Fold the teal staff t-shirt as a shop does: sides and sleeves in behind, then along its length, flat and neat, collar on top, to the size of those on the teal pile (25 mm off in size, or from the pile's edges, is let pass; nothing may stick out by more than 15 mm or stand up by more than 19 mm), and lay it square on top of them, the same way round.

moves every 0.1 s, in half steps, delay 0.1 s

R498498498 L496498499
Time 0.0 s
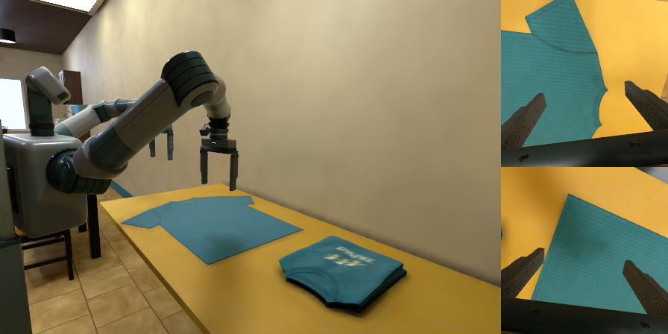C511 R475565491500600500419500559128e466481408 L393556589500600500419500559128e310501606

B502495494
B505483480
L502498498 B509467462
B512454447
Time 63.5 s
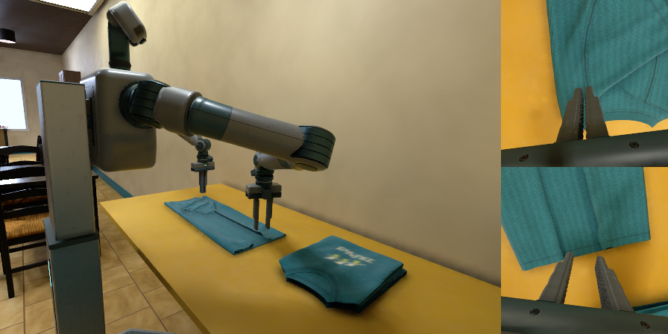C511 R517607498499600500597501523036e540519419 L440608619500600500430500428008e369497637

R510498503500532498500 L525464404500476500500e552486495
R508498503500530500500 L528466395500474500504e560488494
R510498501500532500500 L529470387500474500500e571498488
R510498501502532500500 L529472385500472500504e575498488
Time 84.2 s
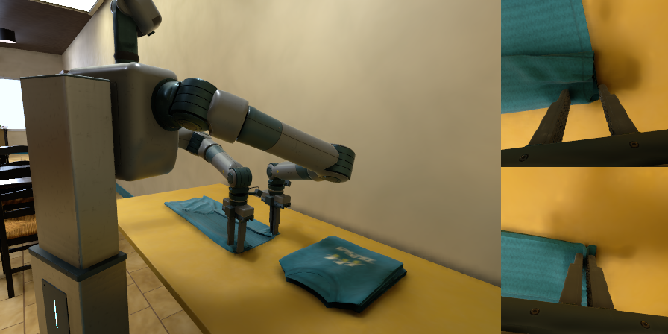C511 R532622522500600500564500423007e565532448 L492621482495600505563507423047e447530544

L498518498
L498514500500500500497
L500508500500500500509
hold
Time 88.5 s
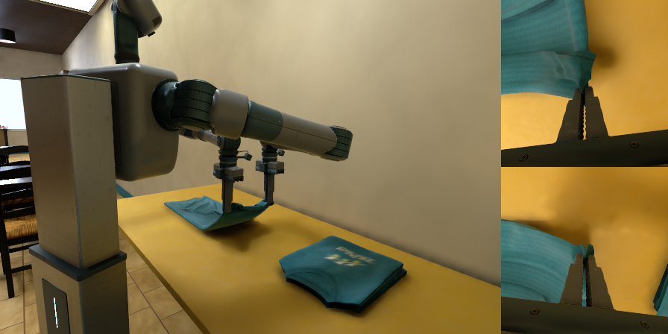C511 R524587532503600496564496423006e565517462 L481587496500600501564501423004e433512566

R463438541e478468565 L463438541494500497500
R462442545497500496500 L461442543494502497500
R461446543 L460446546494502497500
R459450544498500498500 L460450546496500497500
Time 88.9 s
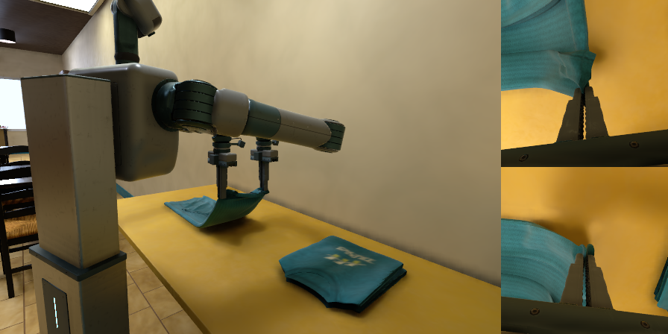C511 R518577539504600495563494423005e562511473 L476576503502600497563497423004e424506575

R461454542 L461456543496500497500
R463460541498500498500 L463460541496500497500
R465466541 L465466539496500497500
R467470539 L467470539
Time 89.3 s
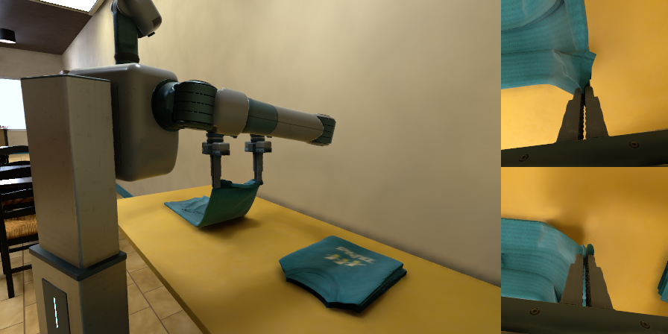C511 R512570547505600494563492423005e557508483 L470569511504600494563493423004e413502582

R472478530500500498500 L472478530498500498500
L482486517
hold
hold
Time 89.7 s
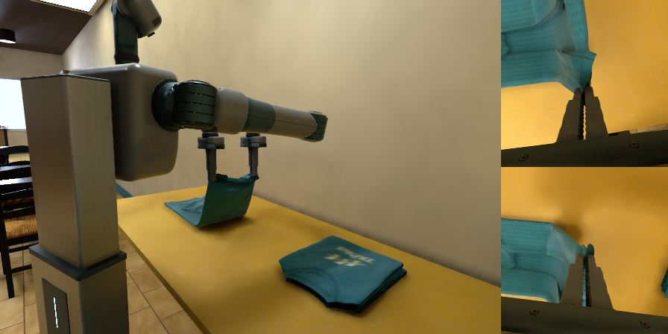C511 R508566552506600493563491423005e554506487 L465565516505600493563491423004e407501584

R500498498
hold
hold
hold
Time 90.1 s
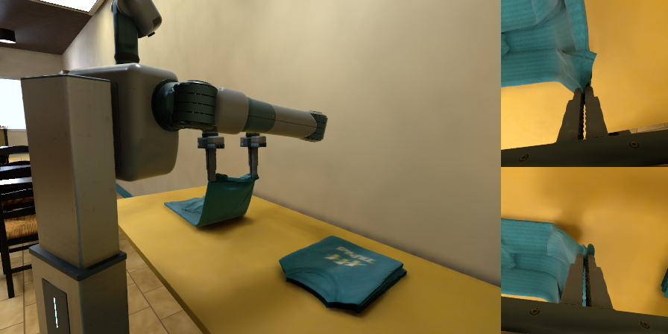C511 R509566552505600493563491423005e554506487 L466565516505600493563492423004e408501584

hold
hold
hold
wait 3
B502505500
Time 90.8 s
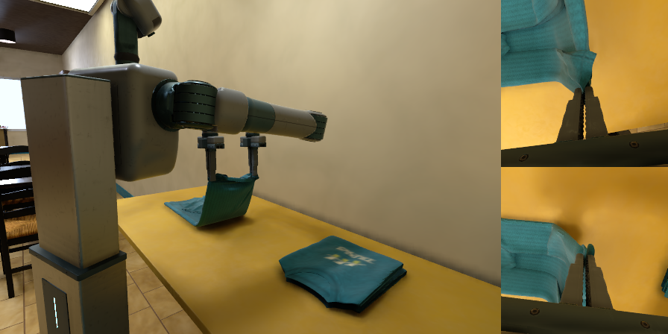C511 R508566552506600493563491423005e554506487 L466565516505600493563492423004e408501584

B505514500
B510526500
B514538500
B518548500
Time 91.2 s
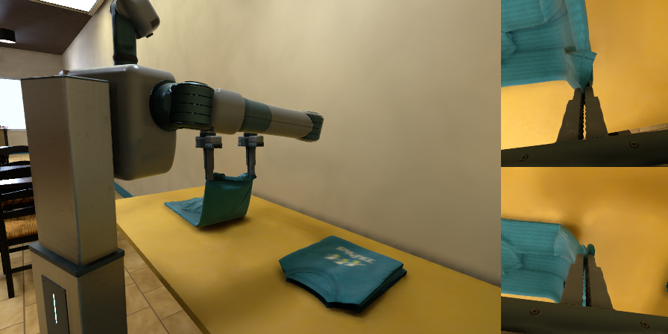C511 R503566559505600494563492423005e547506496 L460565523505600494563492423004e401501593

B521555500
B523560500
B524563500
B523562500
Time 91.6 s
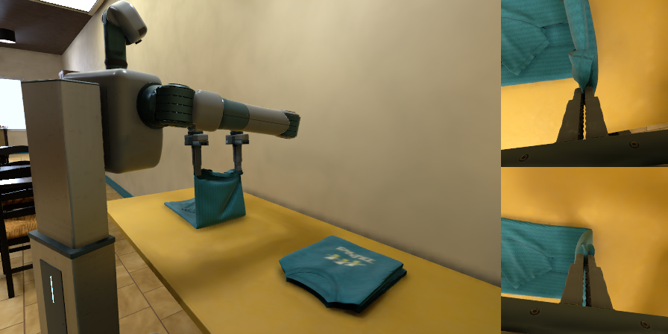C511 R486566580506600493563491423005e531506516 L443565544505600493563492423004e385501613

L498498498 B522559500
B520554500
B518547500
B514537500
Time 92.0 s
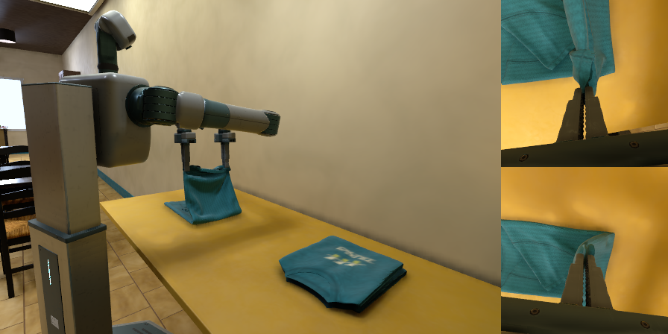C511 R470566599506600493563491423005e516506534 L427565564505600493563491423004e370501632

B510526500
B505514500
hold
hold
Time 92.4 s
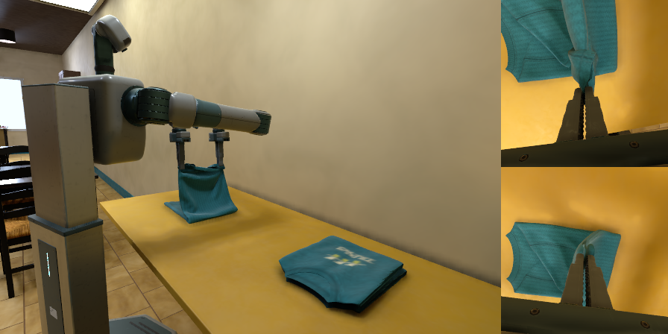C511 R465566605506600493563491423005e511506540 L422565570505600493563491423004e365501638

hold
hold
hold
hold
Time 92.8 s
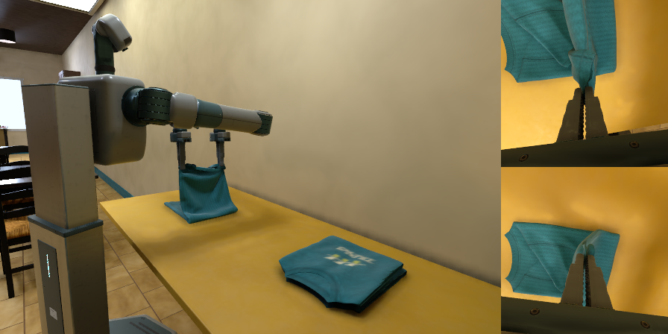C511 R466566605505600493563491423005e511506540 L423565569505600493563492423004e365501638

hold
hold
hold
hold
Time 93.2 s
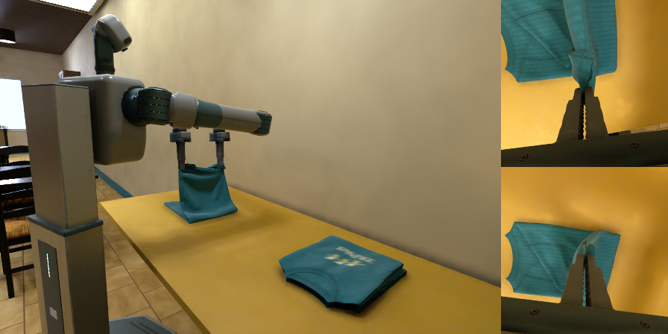C511 R466566605506600493563491423005e511506540 L423565569505600493563492423004e365501638

hold
hold
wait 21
R491504507498500498500 L489504508498500498500
R482510517e480490529 L482510519
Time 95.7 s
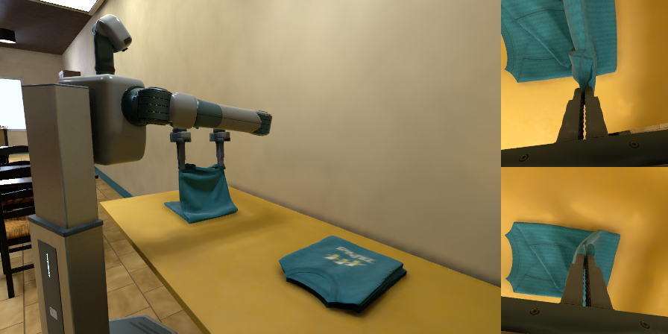C511 R466567605506600493563491423005e511506541 L423566569505600493563492423004e364501638

R475516526496500497500e471482540 L473516528496500497500
R470518532495500495500e466484545 L468520535493500495500
R468524535495500495500e458498550 L466524535493500493500
R469528536495500493500e453510553 L465528537493500493500
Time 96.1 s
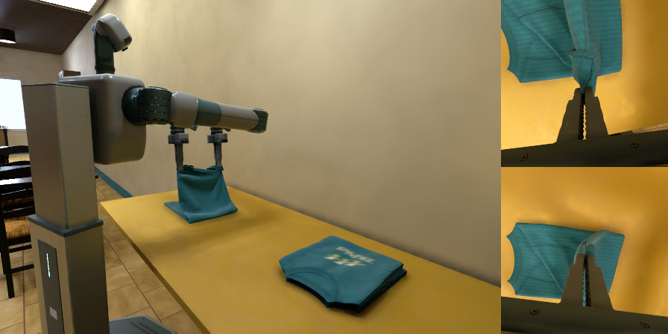C511 R461570610508599490563487423005e506504548 L418569575507599490563488423004e354505641

R469534536493500493500e449514553 L465532539493500493500
R467536537493500493500 L463536539493500493500
R467540539493500493500 L463542541491500493500
R467544539493500493500 L463546541491500493500
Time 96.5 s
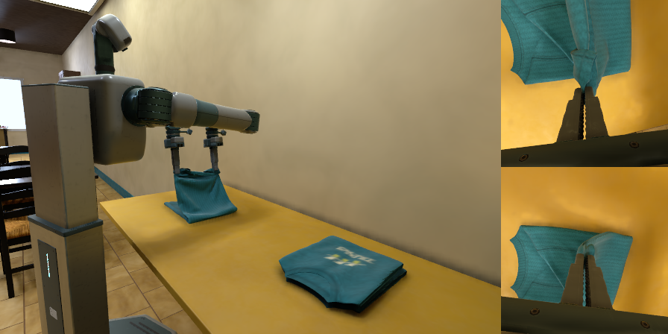C511 R456576617512598485562481424005e497506557 L413575582511598486562482424004e339511644

R469548536493500493500 L465550539491500493500
R469552536493500493500 L465552537493500493500
R472556534493500491500 L468556535491500493500
R474556532493498491500 L470558532491500493500
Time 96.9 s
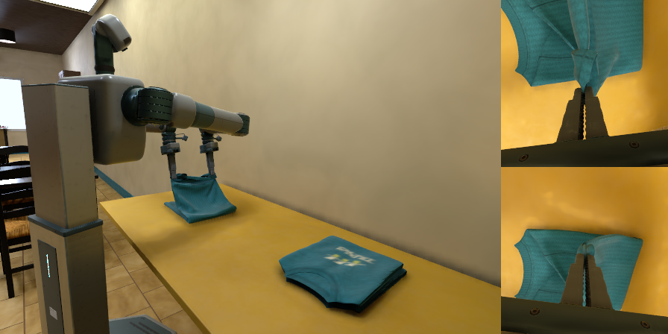C511 R451585623515597480561475425005e486511565 L407584589515597480561475425004e324518645

R475558527493500491500 L474560530491500491500
R479560525493500493500 L475560527493500491500
R481560521493500493500 L479562523493500491500e438532486
R484560518493498493500 L480562519491500493500
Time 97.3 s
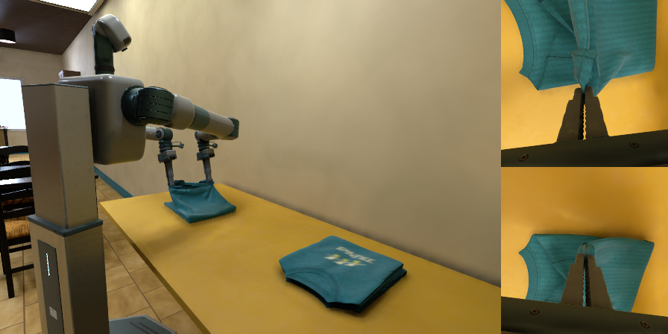C511 R447596628520595475560468427005e474516571 L402595594519595475560469426004e311524643

R486560514493498493500 L484562516491500493500
R490558513493500493500 L486560514491500493500
R491556509493500493500 L489558512493498493500
R495552507495500493500 L493554507493498493500
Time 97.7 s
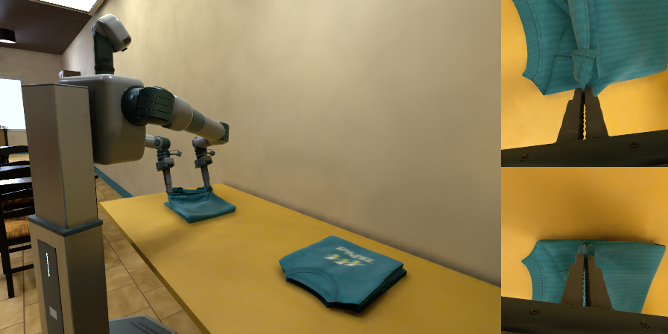C511 R445606631523592470559462429005e462522576 L400606597523593470559462428004e304529640

R496550503495500493500 L494550503495500495500
R498546502495500495500 L496546503495500495500
R498540500495500495500 L498542500495500495500
R500534498 L498536498
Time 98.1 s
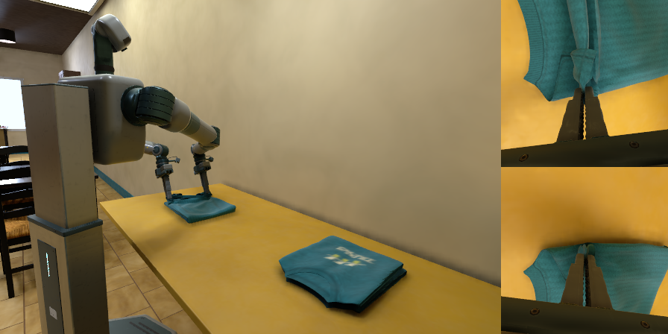C511 R444615632526590466557457430005e452527577 L399614598526591467558458430004e301534638

R500520498499498496500 L500522498497500496500
R501510496
L502502498
R501500496500500500500
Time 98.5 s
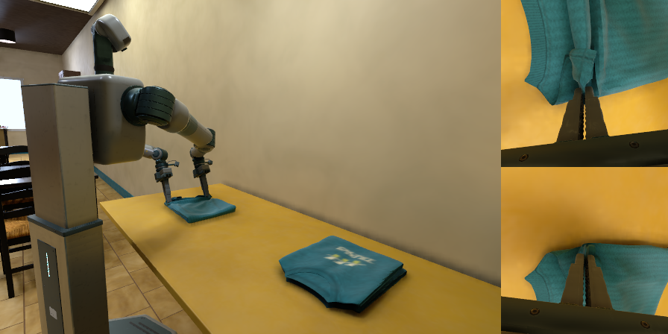C511 R444618632528590466557456431005e448529578 L399617598527590466557457430004e300536637

hold
hold
hold
hold
hold
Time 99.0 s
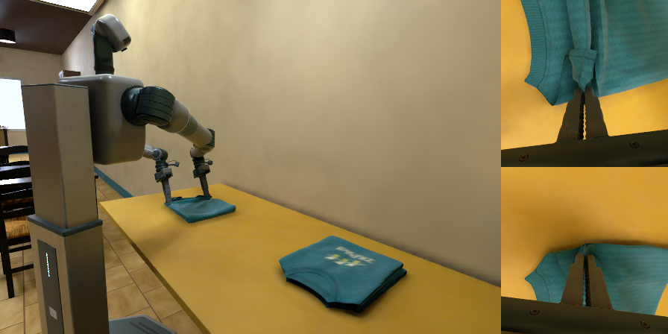C511 R444618633528590466557456431005e448529578 L399618598527590466557457430004e300536637

L503498496
hold
R501498496
hold
hold
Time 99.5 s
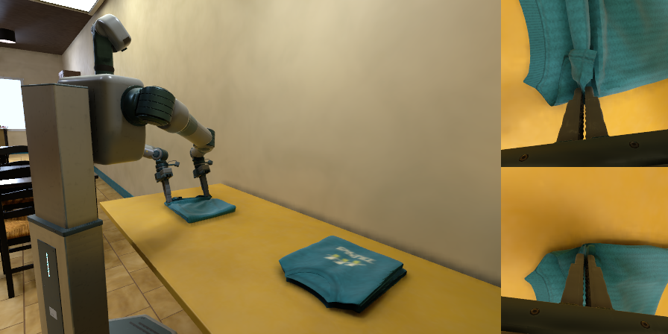C511 R444618633528590466557456430005e448529578 L399618598527590466557457430004e300536637

hold
R501498496504500503512 L499498496503500504512
R501496496509500507524 L501496496507500507524e521490509
R501496496512500511500 L501496496512500511500
R499496494514500512503 L502496498514500512504
R499496494516500514500 L502498498516500514500
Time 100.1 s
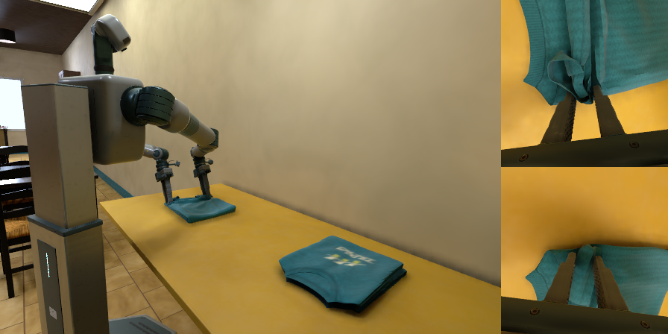C511 R444618632524592470559461429032e457528576 L399617598524592470559462429032e304535638

R497498496518500514500 L500498500518500514500
R499500496520500517500 L498502498520500517500
R498504498523500519500 L498506500525500519500
R498506498525500521500 L498508502527500521500
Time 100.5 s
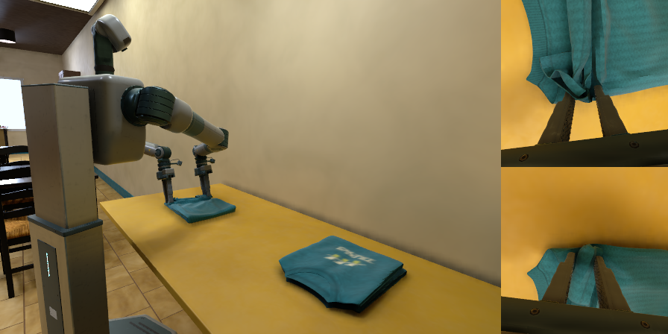C511 R444618632517597481561475425032e470528570 L399618598515597480561475425032e312534639

R494508501523500521500 L499508504525500521497
R492506503520500517500 L495506507520500517496
R487504510516500514497 L491504511516500514500
R482502517512500511500 L486502518513500510500
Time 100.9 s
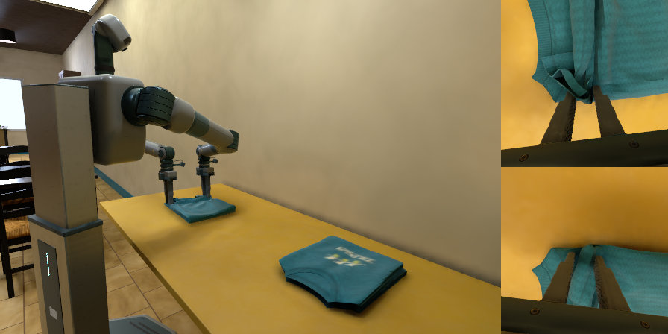C511 R443619633506600494563491423031e479530564 L399619599505600493563492423028e321535640

R475500524509500509497 L481500523509500507497
R471500528507500507500 L477498527507500505500
R470500530505500505497 L475498527504500503497
R471500528 L477498527e483482506
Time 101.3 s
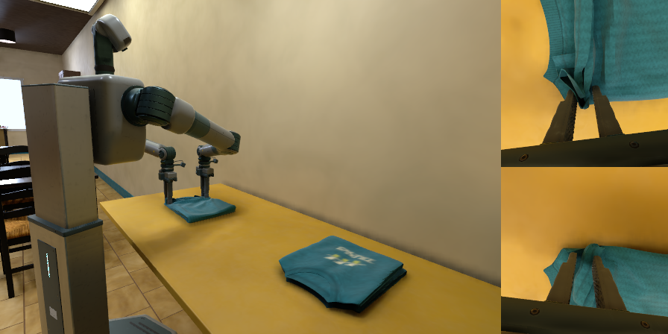C511 R439619637501600499564499423023e477531565 L395619603500600499564499423022e320533640

R473498526502500502497 L479500525502500502497e481482507
R475498526 L479500525e476486505
R477498523502500500500 L479498525
R481498521 L483498522
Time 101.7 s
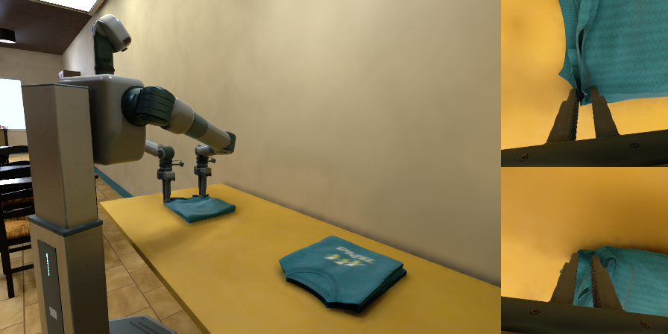C511 R435620642500600500564500423020e471531569 L392620608500600500563500423020e316531641

R484496516 L486496518
R489492512 L491492509
R495484505500500500503 L497486504500500500503
R500470500 L498472500
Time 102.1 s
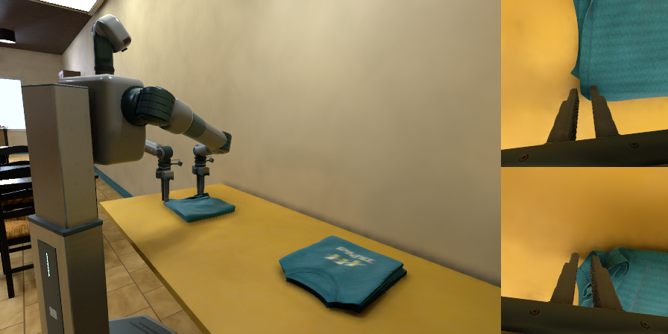C511 R432619645500600500563500423022e467531570 L389619611500600500563500423020e314529641

R502456498 L500456498
R502440498 L499442496
R500436498 L500436498
R500450498 L500452498
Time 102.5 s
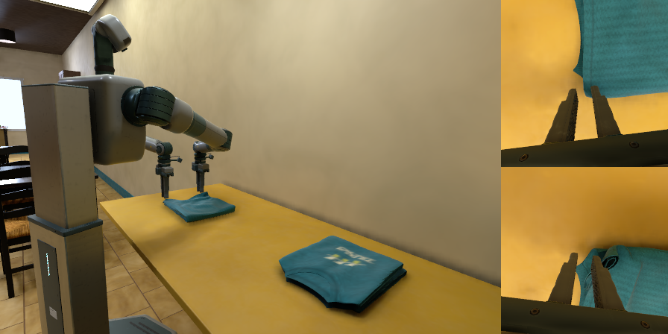C511 R432612646500600500563500423023e470526571 L389612612500600500564500423023e313525643

L500474498
hold
hold
hold
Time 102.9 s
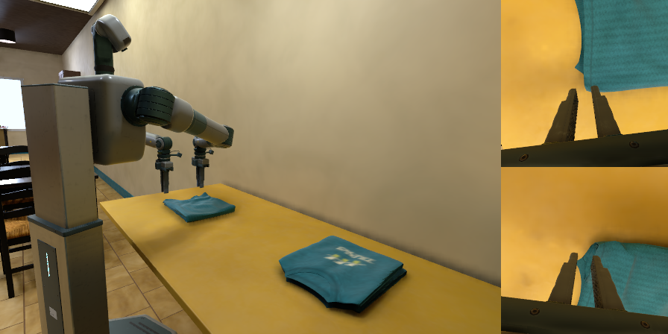C511 R432607646500600500563500423023e470524571 L389607612500600500564500423023e313524643

hold
hold
R511494492502486500503 L505496491502500500503
R522490487500474502504 L508492487
R534488481500464502500 L511490480
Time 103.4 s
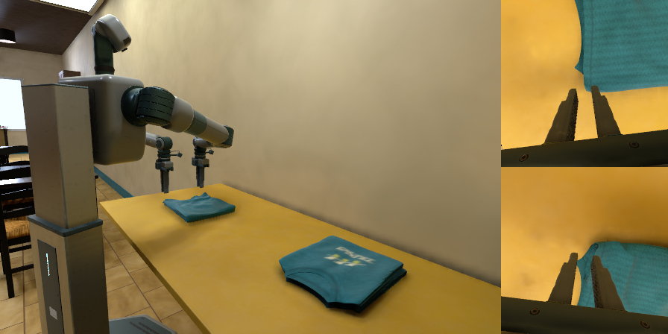C511 R432607646500600500566500425027e472524570 L389607611500600500564500423026e314524643

R538488479500460502500 L513490478
R534488479500458502500 L513492478
R534488479500458502503 L513492478502500500500e524500501
R532488480500460502500 L515490476e529496502
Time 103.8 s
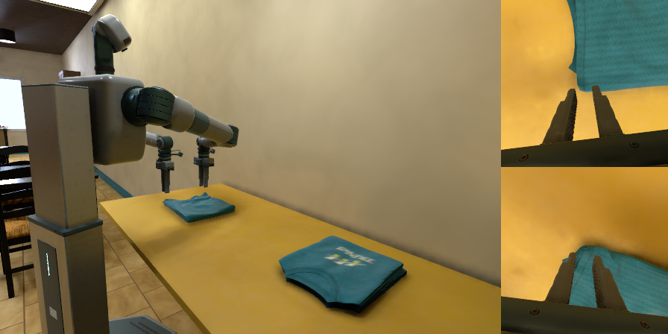C511 R438605643499600500582501443030e478522567 L392606608500600501564501423026e317524643

R533488477500460502500 L517490474502502500504
R533490477500460502500 L518490471502500500500
R533490477500460502503 L518490469502500500503
R531492476501460504500 L518490469
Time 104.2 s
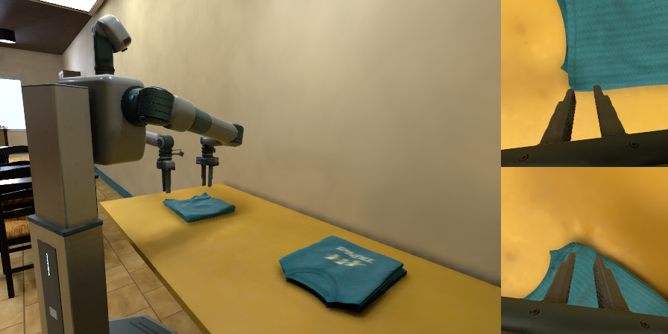C511 R444604639498600500593502464033e484521564 L394604604500600502563501423030e322524643

R529492476501460504500 L518490469502500500500
R529492476502460502500 L522490467
R529492476502460502500 L522492467502500500503
R529492476502460502500 L524492467
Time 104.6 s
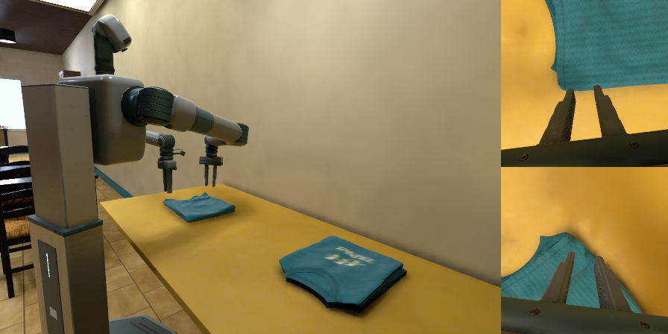C511 R449603636496600500599503487033e490520560 L398603599500600503563502423033e328525643

R529492474502460502504 L522492467504500499500
R529492474502460502500 L524492465
R527494474502460502500 L524492465504500499504
R527494472502460502500 L525494462
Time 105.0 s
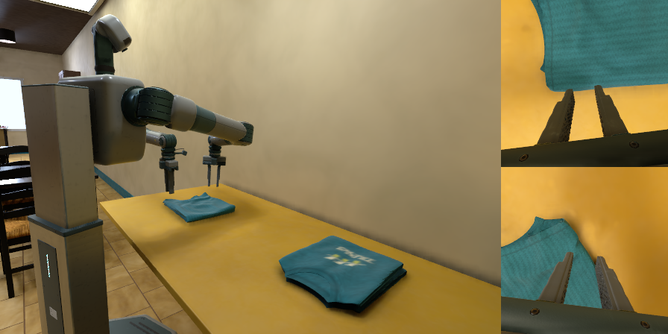C511 R454602632496600500599504511037e495519555 L402602593500600504563503423037e336527641

R527494472502460502503 L525494462
R527496472502460502500 L525494462502500500500
R525496473502460502500 L527494462502500500503e551502487
R524496471502460502500 L527496462502500500500
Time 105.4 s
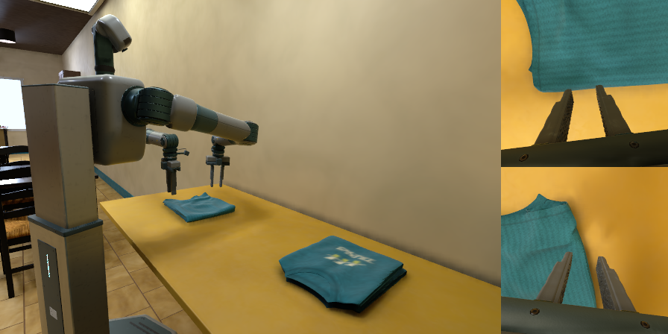C511 R459601627494600501594505534040e500518551 L406601587500600506563504423040e344528639

R524496471502460502500 L527496462
R524498471502460502500 L527498462502502500500
R522498471502460502503 L527498462502500500503
R522498469502460502500 L529498462504500499500
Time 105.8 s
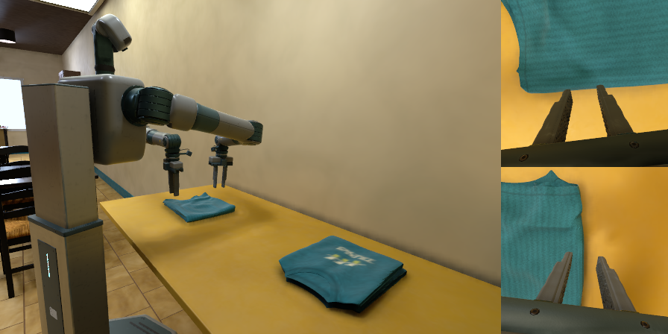C511 R463601623493600501583505556040e504517546 L411601581500600507563505423043e353529636

R522498469504460501503 L529498462
R522498467504460501500 L529500462
R522500467504460501500 L527500462502500502503
R522500467504460501500 L529502462
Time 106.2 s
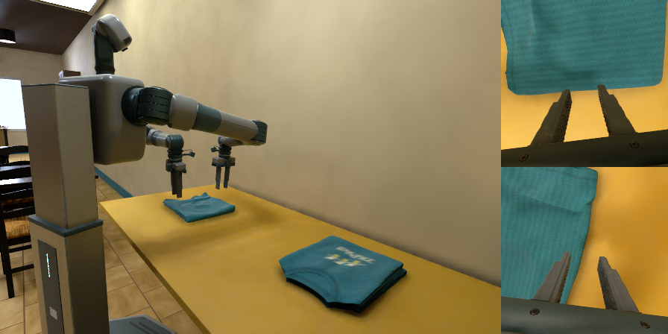C511 R467601618492600502567504574044e509517540 L416601575500600508563506423046e362531632

R520502467504458501503 L529502462
R520500467504460499500 L527504464502500500500
R518502465504460499500 L527502464502500500503
R518500465504460499500 L527504464504500499500
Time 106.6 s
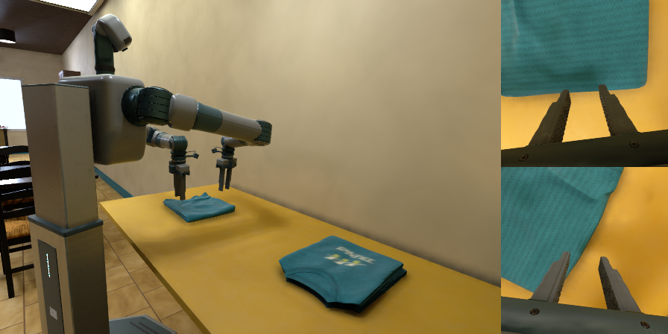C511 R471602612491600502547502588047e513517535 L421602569499600509563507423049e370533627

R518502465504460501500 L527504464
R520502465504460501500 L527506464e545500472
R518504465504460501504 L526506466502500502503e543500472
R518504465504460499500 L526506466
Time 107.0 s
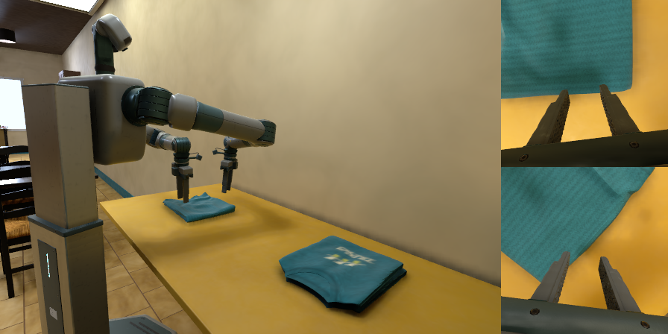C511 R474602606490599503525500597047e517516528 L426603563499599511563509423052e378534622

R515504464504460499505 L526506468502500502500
R515504464506460499500 L524506467
R515504462506460501506 L524506469502502500500
R515506462506460501500 L524508469
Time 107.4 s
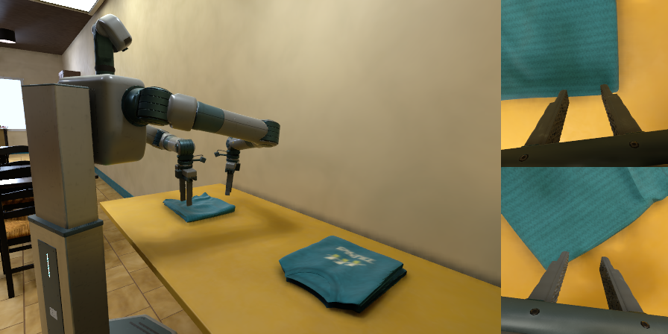C511 R478603600490599503501497600053e520516522 L431604557498599512563511423052e384535617

R515506462504460501500 L524508471502500500503
R513508460504460499500 L522508471
R513508460506460499500 L521506473502500500500
R513508460506460499500e515492464 L519506475
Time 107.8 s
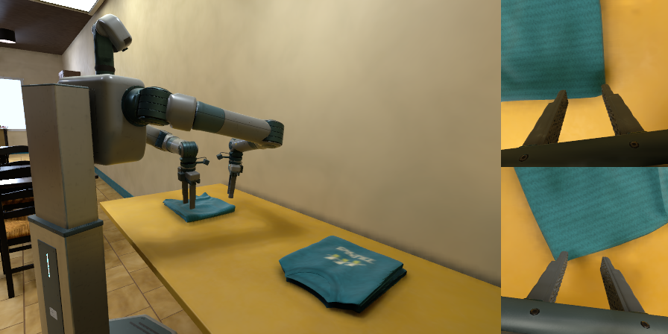C511 R480605594488599504478494597053e523516515 L435606552497599513563512423055e389536612

R513508460506460499504 L519506475502500500500
R513508460506460499500 L517506478
R513508458506460499500 L517506478502500500503
R513508458506460499500 L515506480
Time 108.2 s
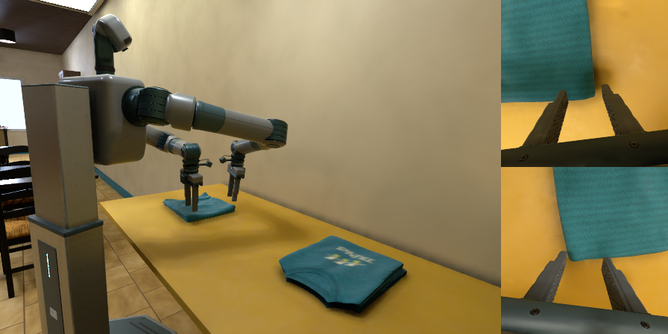C511 R483607587488599505455490589057e525515509 L439607548497599514563513423055e393537607

R511508458506462499500 L514506482
R506506471504474499500 L508504487500500500500
hold
R497500496
